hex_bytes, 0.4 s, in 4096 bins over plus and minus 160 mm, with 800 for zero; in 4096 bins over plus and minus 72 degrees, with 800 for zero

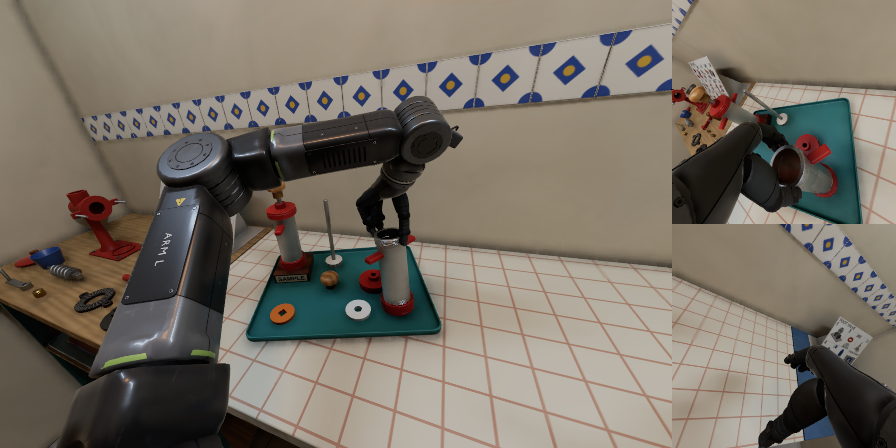R 480 161 61, 0 100 0, 72 1 69, 96, tips 15 -12 123, 21 106 124, 4 106 125, -13 107 122, -28 104 102. L 82 262 440, 8 99 -11, 54 -14 -83, 57, tips 15 -11 125, 24 -83 125, 6 -83 125, -10 -43 56, -22 -42 50. Head 47 21. Camera 1301, -5 46 89, 99 11 0

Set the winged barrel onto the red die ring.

80080080080080080000080080080080080080080080080080080080080080080080184C80285C7FF800913800800800800800800800800800800800800800800800800800
